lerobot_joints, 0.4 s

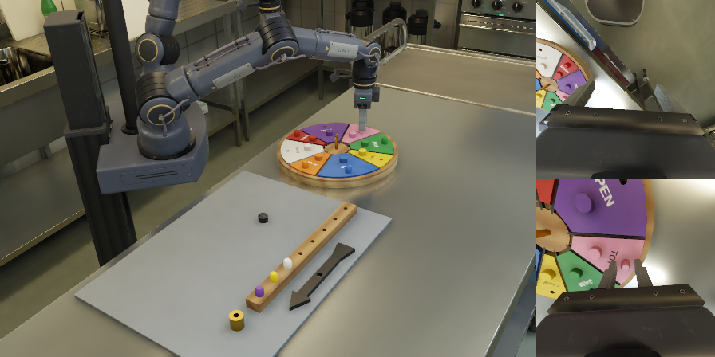R joints -3 67 16 51 -37 71 46, 642 -110 896, 0 0 -100, 37 93 0, 32. L joints -28 19 -5 100 -18 71 30, 413 114 1078, 0 0 -100, 0 100 0, 110. Torso joints 537. Base. Camera 147 -1597 1666, 11 85 -52, 98 -17 -6
{"right_j1.pos": -3.0, "right_j2.pos": 66.6, "right_j3.pos": 16.0, "right_j4.pos": 50.8, "right_j5.pos": -36.8, "right_j6.pos": 71.3, "right_j7.pos": 46.1, "right_grip.pos": 29, "left_j1.pos": -28.3, "left_j2.pos": 18.9, "left_j3.pos": -5.3, "left_j4.pos": 99.6, "left_j5.pos": -17.8, "left_j6.pos": 70.6, "left_j7.pos": 30.4, "left_grip.pos": 100, "t1.pos": 536.9, "forward.pos": 0.0, "left.pos": 0.0, "turn_left.pos": 0.0}

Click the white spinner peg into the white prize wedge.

{"right_j1.pos": 1.0, "right_j2.pos": 56.7, "right_j3.pos": 18.6, "right_j4.pos": 60.0, "right_j5.pos": -37.3, "right_j6.pos": 72.5, "right_j7.pos": 45.5, "right_grip.pos": 31, "left_j1.pos": -28.2, "left_j2.pos": 19.0, "left_j3.pos": -5.4, "left_j4.pos": 99.7, "left_j5.pos": -17.8, "left_j6.pos": 70.3, "left_j7.pos": 30.4, "left_grip.pos": 100, "t1.pos": 538.1, "forward.pos": 0.0, "left.pos": 0.0, "turn_left.pos": 0.0}
